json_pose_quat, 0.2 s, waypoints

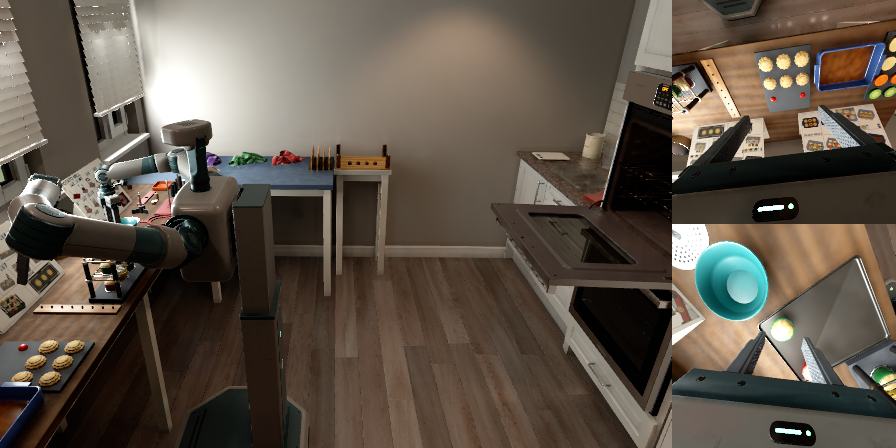R 631 -553 100, 0 1 -100, -72 69 1, 68. L 479 270 356, 33 -1 -94, 1 100 0, 126. Base. Camera -367 1487 1057, -1 -91 -42, -100 1 1
{"right": {"position": [0.631, -0.553, 0.100], "rotation": [0.000, -0.393, 0.920, 0.003], "gripper": 0.068}, "left": {"position": [0.479, 0.270, 0.356], "rotation": [0.167, 0.003, 0.986, -0.003], "gripper": 0.126}, "base": [0.000, 0.000, 0.000]}

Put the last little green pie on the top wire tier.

{"right": {"position": [0.633, -0.556, 0.075], "rotation": [0.003, -0.384, 0.923, -0.001]}, "base": [0.000, 0.000, 0.001]}
